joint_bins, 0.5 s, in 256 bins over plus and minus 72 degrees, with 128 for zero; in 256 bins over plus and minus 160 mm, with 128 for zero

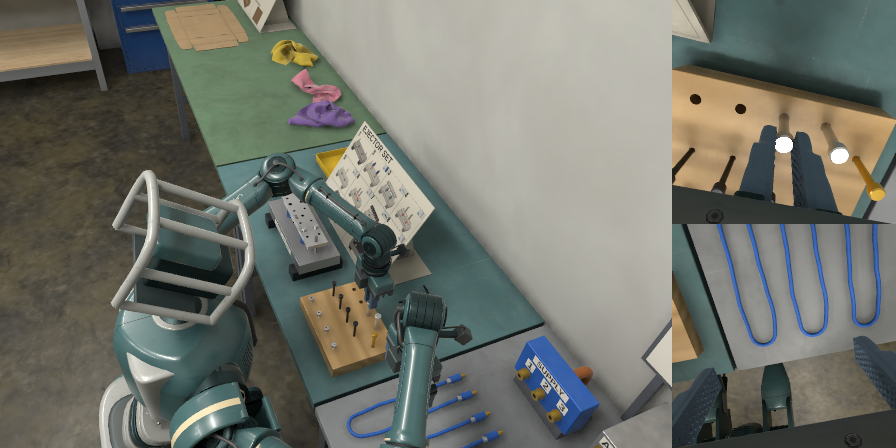R joints 123 55 -89 106 -63 111 -124, 384 -251 247, 0 0 -100, 0 -100 0, 110. L joints 110 20 -105 89 109 -83 65, 473 51 94, 0 0 -100, -1 -100 0, 14. Torso joints 279. Base. Camera 15 -673 1140, 32 66 -68, 92 -39 5

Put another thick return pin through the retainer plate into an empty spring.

128 128 128 128 128 128 128 255 139 126 134 120 138 116 124 0 127 128 128 128
